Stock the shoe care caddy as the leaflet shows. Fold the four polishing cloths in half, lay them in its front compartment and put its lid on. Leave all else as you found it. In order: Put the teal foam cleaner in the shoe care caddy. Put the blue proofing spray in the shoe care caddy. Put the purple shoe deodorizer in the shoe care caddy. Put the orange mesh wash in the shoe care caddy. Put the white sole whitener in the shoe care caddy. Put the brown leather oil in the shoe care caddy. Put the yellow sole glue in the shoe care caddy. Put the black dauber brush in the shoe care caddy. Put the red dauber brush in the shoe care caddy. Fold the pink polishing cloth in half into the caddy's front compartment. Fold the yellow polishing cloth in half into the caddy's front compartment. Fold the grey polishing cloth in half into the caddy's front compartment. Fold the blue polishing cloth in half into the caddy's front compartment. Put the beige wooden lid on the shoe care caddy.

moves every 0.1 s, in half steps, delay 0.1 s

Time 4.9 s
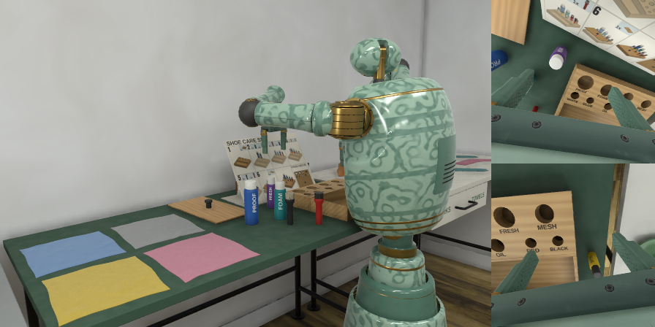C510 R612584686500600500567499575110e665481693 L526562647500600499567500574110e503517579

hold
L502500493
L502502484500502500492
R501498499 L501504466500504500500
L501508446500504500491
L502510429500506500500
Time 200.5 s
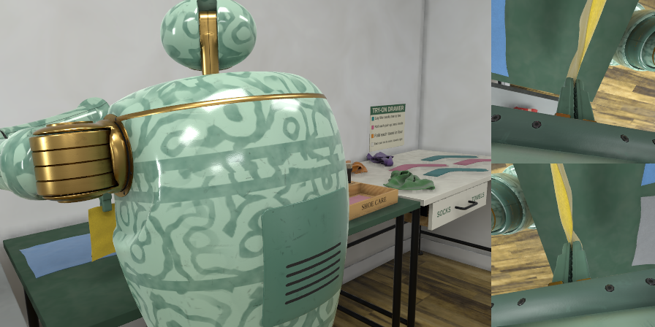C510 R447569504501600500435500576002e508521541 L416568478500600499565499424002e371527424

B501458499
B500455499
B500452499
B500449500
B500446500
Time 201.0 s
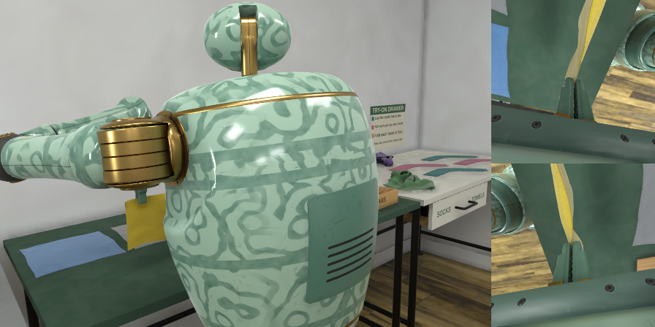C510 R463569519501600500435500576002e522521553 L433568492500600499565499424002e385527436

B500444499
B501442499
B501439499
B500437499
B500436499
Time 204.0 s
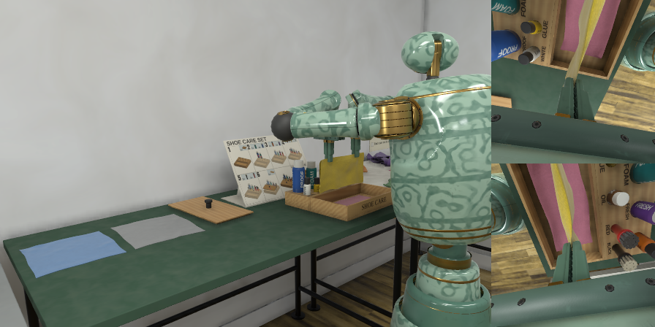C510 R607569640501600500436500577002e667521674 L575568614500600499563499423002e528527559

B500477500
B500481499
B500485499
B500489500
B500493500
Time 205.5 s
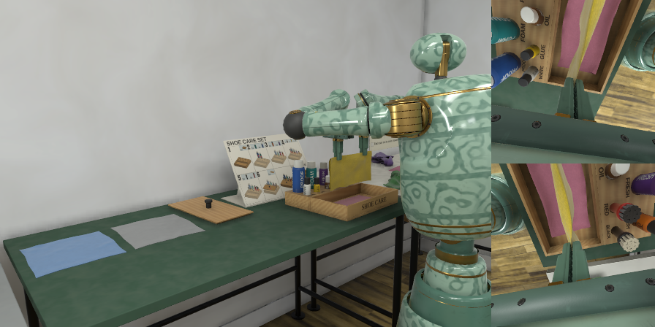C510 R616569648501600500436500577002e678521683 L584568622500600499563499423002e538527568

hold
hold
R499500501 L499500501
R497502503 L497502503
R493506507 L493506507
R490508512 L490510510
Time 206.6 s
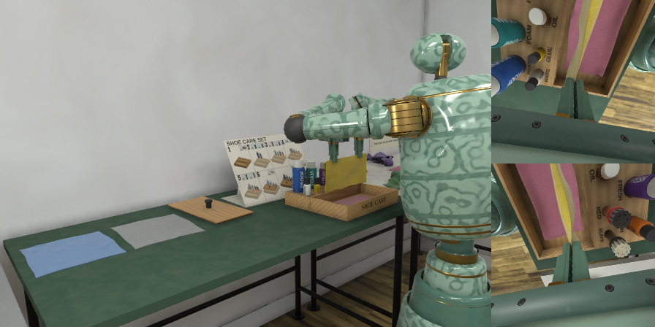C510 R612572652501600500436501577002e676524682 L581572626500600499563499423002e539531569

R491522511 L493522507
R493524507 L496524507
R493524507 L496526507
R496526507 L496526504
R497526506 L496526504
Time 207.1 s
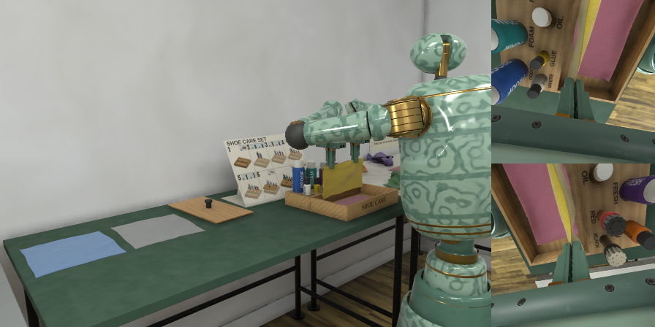C510 R609579655501600500436500577002e675530681 L579579628500600499563499423002e540538569

R497526503 L497526503e506528497
R497526503 L500526500e506528497
R501526499 L503524494e504524496
R504524493500500503500 L509522489
R510520488 L512518486
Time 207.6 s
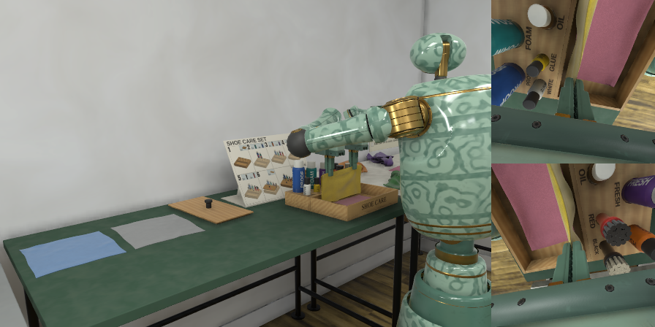C510 R608586656501600501436500577002e676535681 L579586628500600500563499423002e541544567

R513518485500500500500 L515516483
R516516482 L516516482
R516516482 L515516481
R515516481 L515514481
R515514481 L516514482
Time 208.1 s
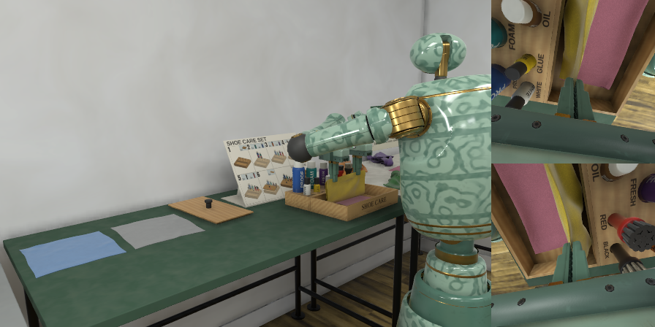C510 R611590652500600501436500577002e677537681 L582590624500600500563500423002e541546566

R516514482e509520497 L516516482
R516516482e509518497 L516516482
R515518481 L513516482
R515518481 L513516482
R515516483 L513518482
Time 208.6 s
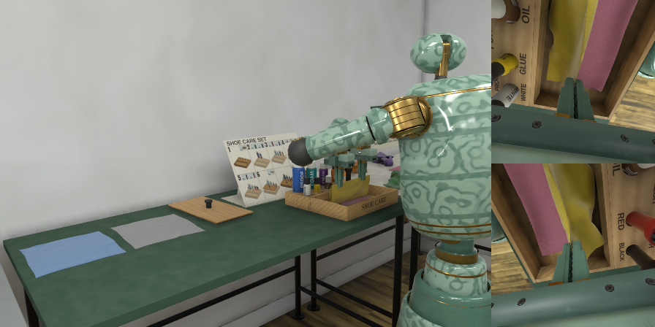C510 R615595647500600500436500577002e679541681 L586594620500600500563500423002e541549563

R515516483 L515518483
R515518483 L515518483
R515518483 L513518485
R515518483 L513518485
R513518485 L515518483
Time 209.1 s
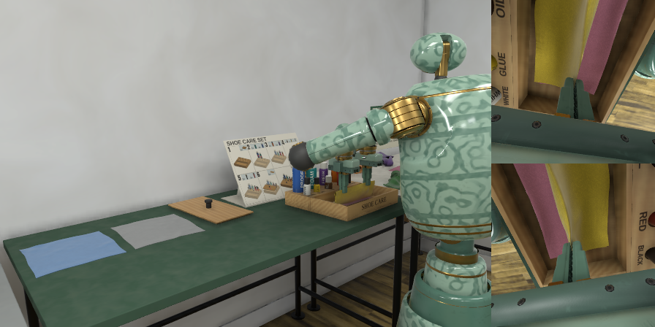C510 R619600643500600500436500577002e681544680 L589599615501600500563499423002e542553561

R512520483 L513518485
R512520483500502500500 L513518485e506522492
R512520483 L513520485
R513520485 L513520485
R513522485 L512520486
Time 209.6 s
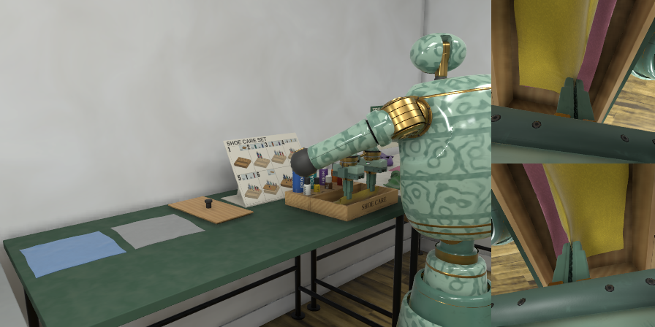C510 R623606639500600500437500577002e682549679 L593605611501600500563499423002e543558559

R512522486 L510522485
R510520488 L509520486
R509516489 L507516490
R507512493 L506512494
R504508496 L504508496
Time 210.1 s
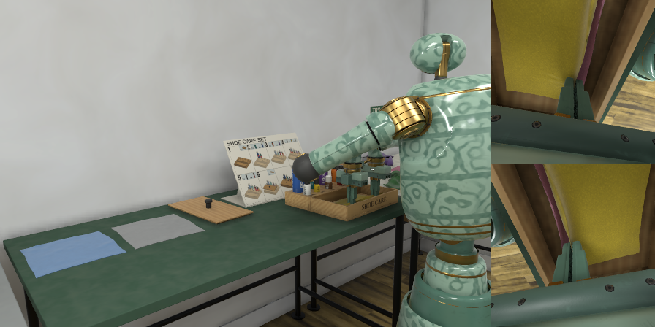C510 R625610636500600500437500577002e683552678 L595609608501600500563499423002e544561557

hold
hold
hold
R500498500500500500512 L501498499500500500512
hold
R501496499 L500496500
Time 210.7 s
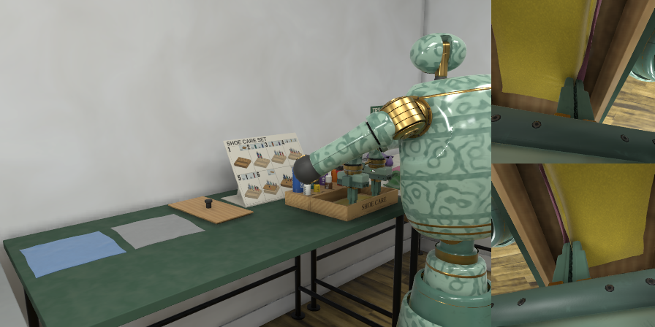C510 R626611635500600500437500577002e683553678 L596610608501600500563499423010e545562557

R501494499 L500494500
R503492497 L502490496
R504490493 L504488493
R507486490 L507484493
R506480492 L507482493
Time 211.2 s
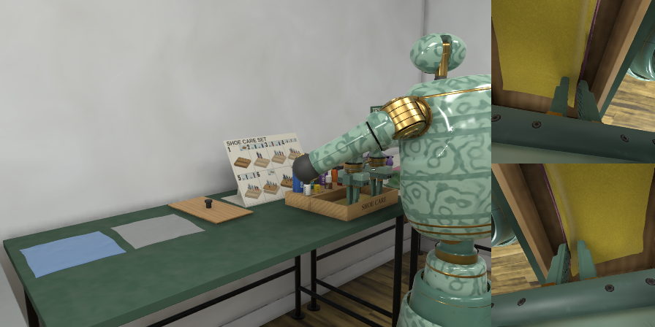C510 R626610635500600500437500577014e683552678 L596609607501600500563499423014e544561557

R506476494 L506478494
R503474497e497488503 L504474496
R501476499 L503474497
R501476499 L501474499
R500464500 L499464501
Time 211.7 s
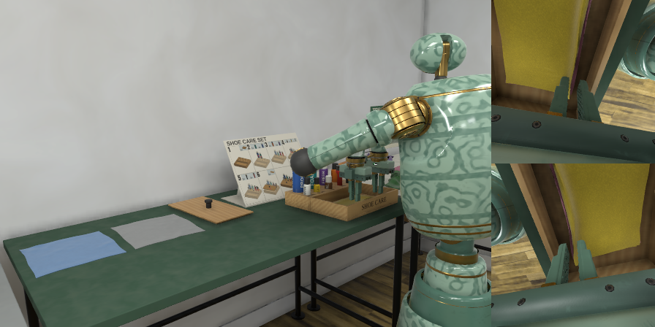C510 R627604633500600500437500577014e682548679 L597603606501600500563499423014e543556559

R499450501500498500504 L497450506500500500504e491464517
R493444510 L493444510e491460517
R487448515500500500507 L487448518500500500507e491460517
R481454524 L480454528e494462514
R475458529500500500507 L474460533500500500508e495468513
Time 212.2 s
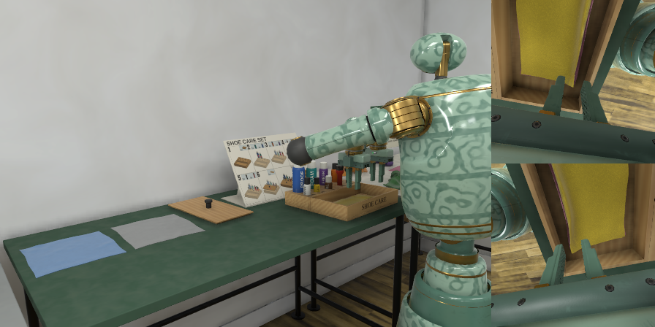C510 R625591636500600500436500577025e680537682 L595590609500600500563500423025e540545563

R472462532 L472464535e497472511
R472464532500500500508 L471466536500500500507e498476513
R471464533 L469464537e500476511
R472464535500498500507 L471466536501498501507
R474464533 L471466536
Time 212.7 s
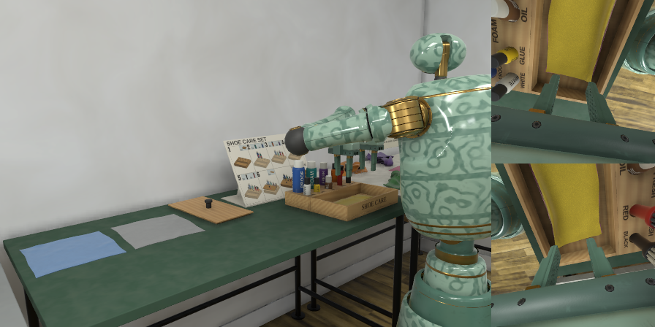C510 R618582644500600500436500577040e679532682 L588582618500600499563499423040e539540566

R474466531500500500503 L472468535501500501503
R480474525 L480476525
R487482515 L488484517
R494492506 L494492508
hold
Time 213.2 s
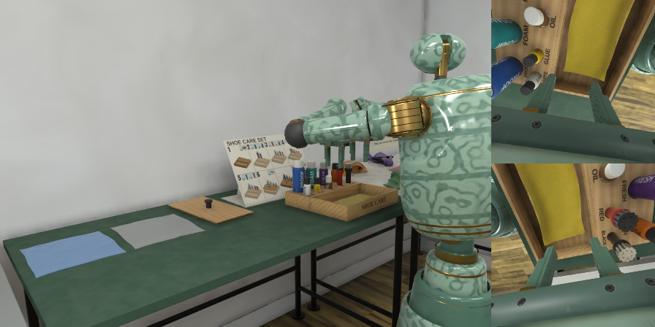C510 R612575651501600500436500577050e677527682 L582575625500600500564500423050e540534569

hold
hold
B500501500
B501506500
R501498499 B503512500
B504519500
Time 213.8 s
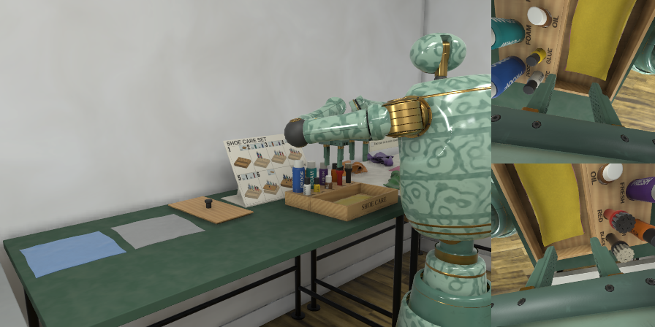C510 R610575650500600500436500577050e674526681 L580574625499600500564501423050e537534568

B505525500
B506532500
B508537500
B509543500
B510548501
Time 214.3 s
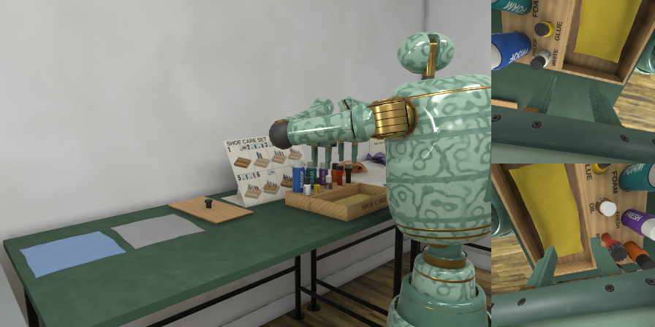C510 R597574643500600500436500577050e663526675 L566574618499600500564501423050e526534561

B510553501
B511557500
B513561500
B514565500
L499500499 B514568501
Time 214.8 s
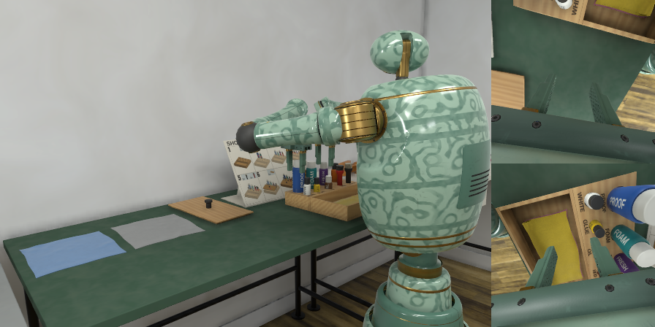C510 R570574629500600500436500577050e637526662 L539574603499600500564501423050e500534548

B514571501
B514572501
B515573500
B515573500
B515574500
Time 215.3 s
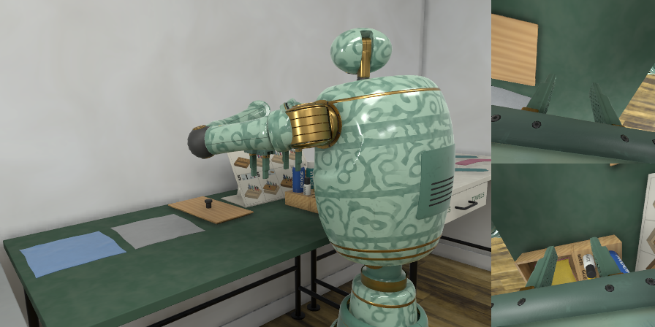C510 R535574610500600500436500577050e603526644 L505574585500600500564500423050e467534529

B515574500
B515572501
B515570501
B514568500
B513565500
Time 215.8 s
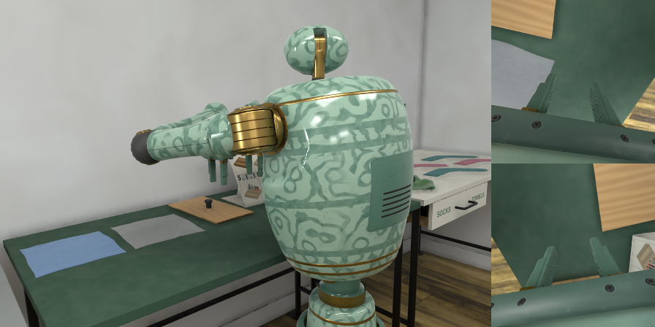C510 R501574592500600500436500577050e568526625 L470575566500600500564500423050e432534511

B512562501
B512558501
B511553500
B510549500
B509543500
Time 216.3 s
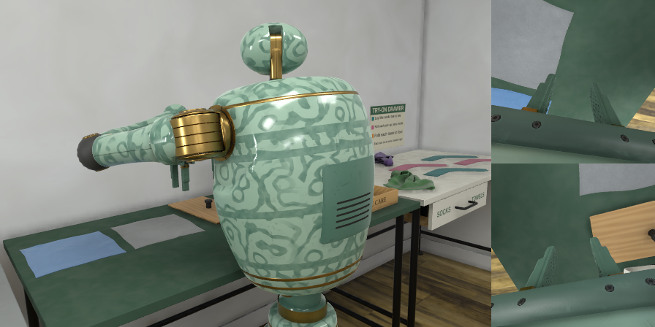C510 R473575577500600500436500577050e540526610 L442575551500600500564500423050e404534495

B508538500
B506532500
B505526500
B504519500
B503513500
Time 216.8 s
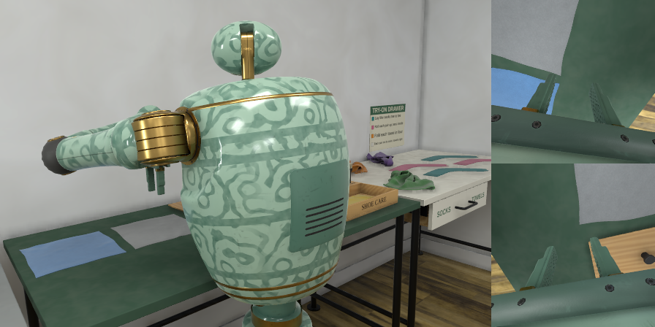C510 R457574568500600500436500577050e523526601 L427575543500600500564500423050e386534486

hold
hold
hold
hold
hold
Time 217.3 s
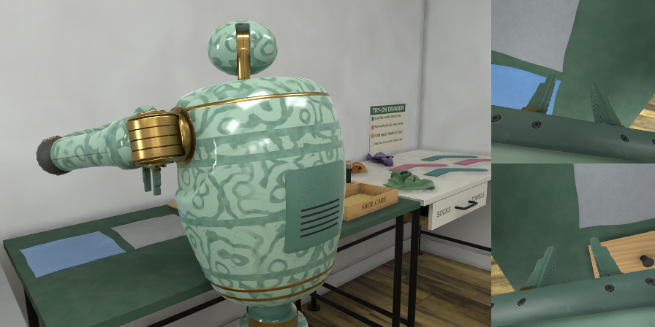C510 R456574568500600500436500577050e520526599 L425574542500600500564500423050e383534485

R497504503 L497504503
R494512508 L494512508
R487526515500502500500 L485524517500502500500
R478536524 L477536525
R474546531500502500500 L471546530500502500500
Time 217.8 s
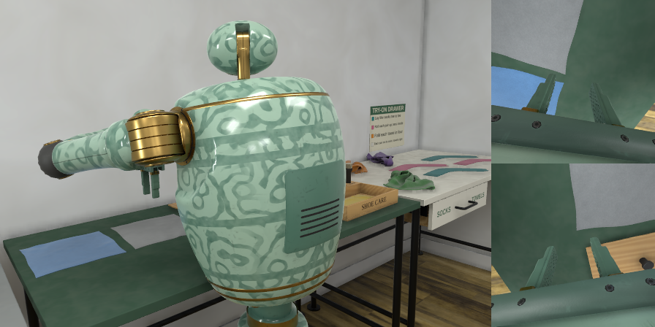C510 R453578570500600500436500577050e519529599 L423578545500600500564500423050e384537485

R472552535500504500500 L469552535500502500500
R471554536 L468554539500504500500
R469554537501504501500 L467554537e525548512
R469554537 L467554537e528546512
R468554536501504501500 L467554537501502501500e529540513
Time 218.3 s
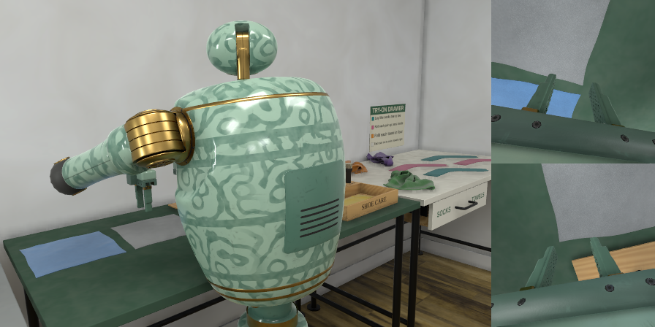C510 R446592580501600500438500579050e516538596 L414592554500600499562499421050e389548487

R468554536 L468554539501504501500e531534518
R469556537 L468554539e531530521
R469556537500502500500 L468554539500504500500
R469554535499504501500 L468552536
R472548532500504503500 L471548533501502501500
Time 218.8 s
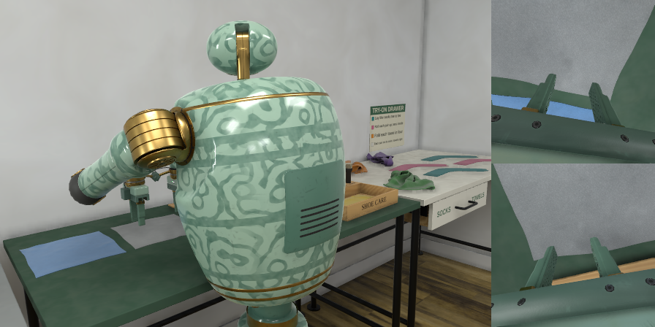C510 R437607589502600500440501580050e510547590 L405606565501600499559498420050e397556493

R477542528 L474540531
R483528519501502501500 L483526522501502501500
R488518511 L490516512
L496506507
hold
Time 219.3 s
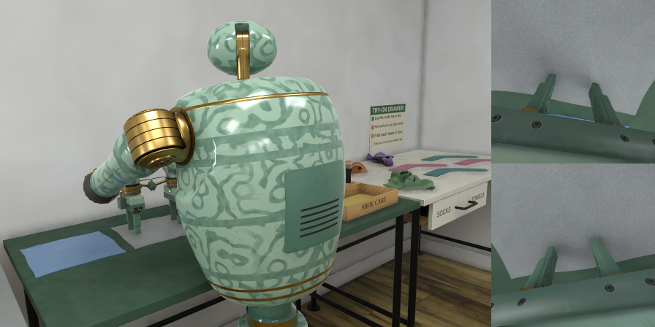C510 R433616595501600500441501581050e503551585 L400615570500600499558499419050e403557499

hold
R500500500
hold
hold
hold
R501504499 L500504500
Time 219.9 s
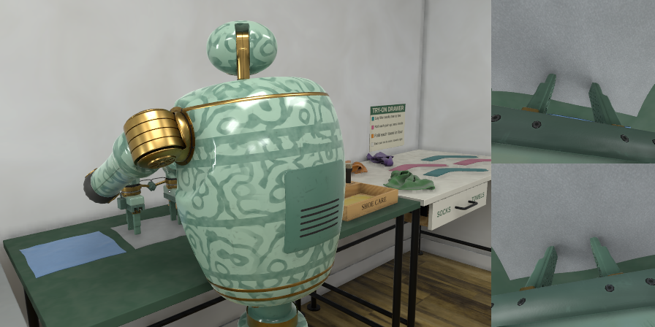C510 R432616595500600500441500581050e503551585 L400615571500600499558499419050e403557499

R500510500 L500510500
R500514500 L500514500
R500510500 L500512500
R500508500 L500508500
L501508499
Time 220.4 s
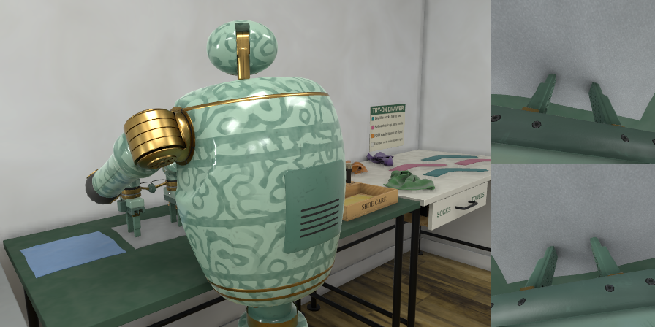C510 R432618595500600501441500581050e503552584 L400617571500600499558500419050e404557499

R501506499
L501506499
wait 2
R500504500
R500504500499500499493 L501504499500500500493
hold
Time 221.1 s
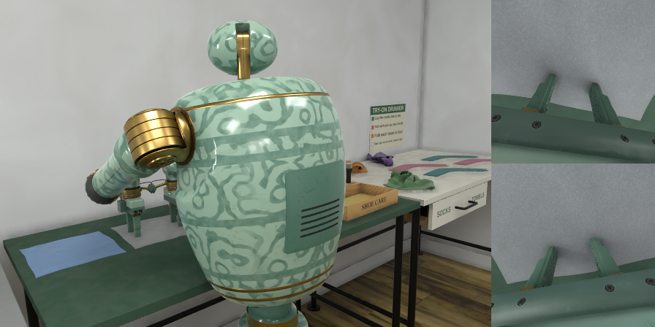C510 R432618595500600501441499581048e503552584 L400617571500600500558500419050e404558499

hold
L500506500
R501506499500500500496 L500506500500500500495
hold
R503504497499500499494 L500504500500500500494
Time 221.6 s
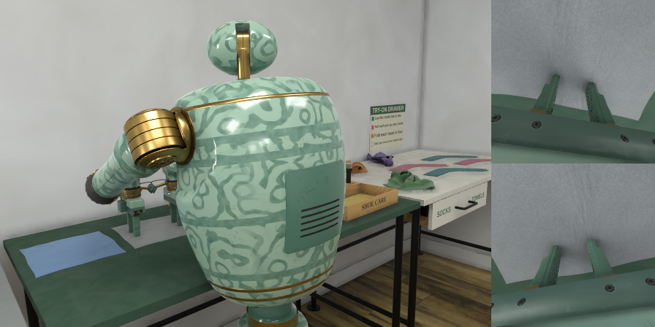C510 R432618595500600501441499581039e503552584 L400617571500600500558500419039e404558499

hold
R501506499499500501494 L500506500500500500495
hold
R501506499499500499495 L500504497500500500494
hold
